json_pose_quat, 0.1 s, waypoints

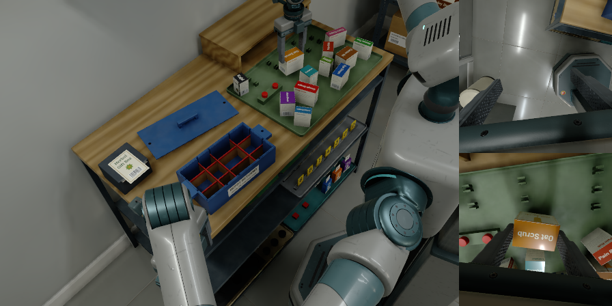R 545 -475 90, -1 0 -100, -52 -86 0, 77. L 391 448 272, 0 0 -100, 9 -100 0, 128. Base. Camera 116 669 1087, 34 -51 -79, -88 -47 -8
{"right": {"position": [0.545, -0.475, 0.090], "rotation": [0.000, -0.963, 0.269, 0.004], "gripper": 0.077}, "left": {"position": [0.391, 0.448, 0.272], "rotation": [0.001, -0.999, -0.043, 0.001], "gripper": 0.128}, "base": [0.000, 0.000, 0.000]}

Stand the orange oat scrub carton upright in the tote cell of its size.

{"right": {"position": [0.546, -0.472, 0.133], "rotation": [-0.001, -0.965, 0.264, 0.003], "gripper": 0.076}, "left": {"position": [0.391, 0.449, 0.272], "rotation": [0.000, -0.999, -0.041, 0.000]}, "base": [-0.001, -0.001, 0.000]}
